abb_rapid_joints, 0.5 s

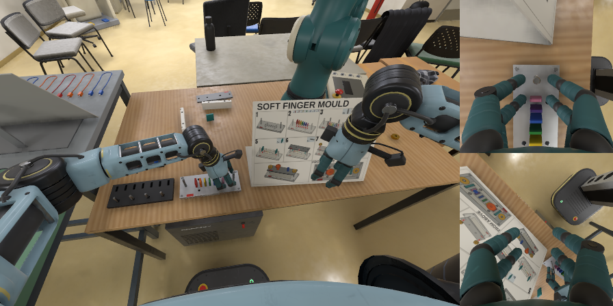R joints 77 85 -66 137 -83 98 97, 328 -284 210, 0 0 -100, -72 69 0, 48, tips 19 -32 131, 19 32 131, -19 32 131, -19 -32 131. L joints 69 22 -91 93 -103 63 -109, 436 -44 39, 0 -35 -94, -100 -1 1, 32, tips 19 24 131, 19 -24 131, -19 -24 131, -19 24 131. Torso joints 649. Base. Camera 127 -11 591, 60 -8 -79, -13 -99 0
T_ROB_R: MoveAbsJ [76.7,84.7,-66.3,137.4,-83.0,97.8,96.7], vmax, fine, tool0;
T_ROB_R: g_MoveTo 47.8;
T_ROB_R: Set_thumb [18.6,-32.2,131.3];
T_ROB_R: Set_index [18.6,31.8,130.9];
T_ROB_R: Set_middle [-18.6,31.9,130.9];
T_ROB_R: Set_ring [-18.6,-31.8,130.9];
T_ROB_L: MoveAbsJ [69.4,22.0,-90.6,92.9,-102.8,63.5,-109.4], vmax, fine, tool0;
T_ROB_L: g_MoveTo 31.8;
T_ROB_L: Set_thumb [18.9,24.1,131.2];
T_ROB_L: Set_index [18.6,-23.8,130.8];
T_ROB_L: Set_middle [-18.6,-24.2,131.3];
T_ROB_L: Set_ring [-18.6,23.9,130.7];
Set_torso [648.6];
Set_base [0.0,0.0,0.0];

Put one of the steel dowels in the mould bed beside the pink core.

T_ROB_R: g_MoveTo 48.2;
T_ROB_R: Set_thumb [18.6,-31.7,130.8];
T_ROB_R: Set_index [18.6,32.2,131.0];
T_ROB_R: Set_middle [-18.6,32.2,131.0];
T_ROB_R: Set_ring [-18.6,-32.2,131.0];
T_ROB_L: MoveAbsJ [74.6,26.1,-86.3,100.3,-98.8,70.6,-95.4], vmax, fine, tool0;
T_ROB_L: g_MoveTo 18.7;
T_ROB_L: Set_thumb [18.9,16.6,131.2];
T_ROB_L: Set_index [18.6,-18.3,130.9];
T_ROB_L: Set_middle [-18.6,-17.2,131.3];
T_ROB_L: Set_ring [-18.6,17.4,130.7];
Set_base [-0.1,-0.1,0.0];
